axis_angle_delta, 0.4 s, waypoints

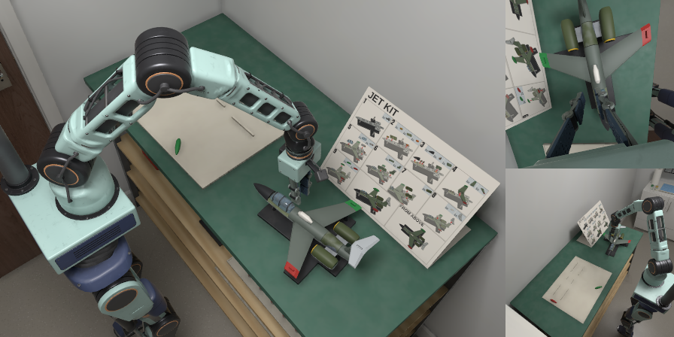R 478 -272 139, 8 -5 -100, -98 -19 -7, 25. Base. Camera -74 -754 1203, 38 47 -80, 78 -62 0

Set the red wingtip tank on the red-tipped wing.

position: 2.7 15.1 -0.5; rotation: -0.15 -0.04 0.99 16.0
